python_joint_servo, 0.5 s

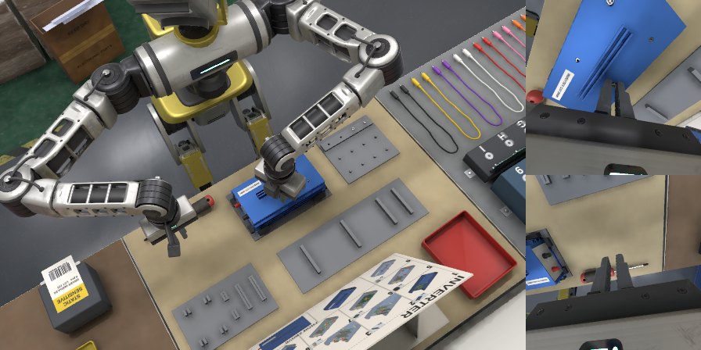R joints 91 64 -84 122 -86 96 -125, 368 -250 120, 0 0 -100, 5 -100 0, 11. L joints 102 17 -106 104 -81 75 21, 380 11 72, 0 -1 -100, 90 44 -1, 7. Torso joints 341. Base. Camera 835 -209 1155, -43 17 -89, 48 87 -7
right.servo_j([1.582, 1.120, -1.461, 2.122, -1.503, 1.669, -2.184])
right.gripper.move(0.011)
left.servo_j([1.784, 0.292, -1.849, 1.818, -1.415, 1.305, 0.362])
left.gripper.move(0.007)
torso.move(0.341)
base.move(0.000, 0.000, 0.000)

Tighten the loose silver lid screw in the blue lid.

right.servo_j([1.586, 1.118, -1.459, 2.121, -1.500, 1.673, -2.183])
left.servo_j([1.757, 0.303, -1.815, 1.822, -1.440, 1.342, -0.734])
left.gripper.move(0.000)
torso.move(0.340)
